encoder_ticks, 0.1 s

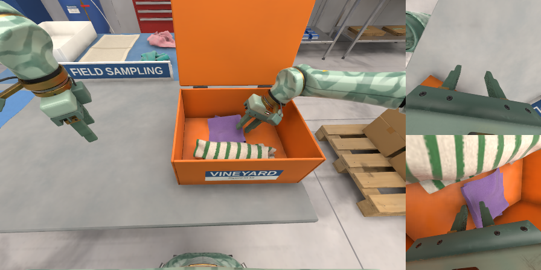R joints 101 42 -109 91 -85 61 -156, 534 -145 41, 1 46 -89, 2 89 46, 28. L joints 131 61 -118 120 -108 100 -37, 426 286 163, 1 0 -100, 87 49 0, 55. Torso joints 289. Base. Head 0 52. Camera 161 0 468, 62 0 -78, 0 -100 0
3192,2522,813,3086,1085,2746,271,28,3540,2744,709,3409,823,3184,1622,55,289,0,0,2048,2048,2634

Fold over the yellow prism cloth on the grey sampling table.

3239,2522,784,3096,1086,2770,277,31,3538,2744,708,3409,822,3182,1623,55,290,0,0,2048,2048,2634
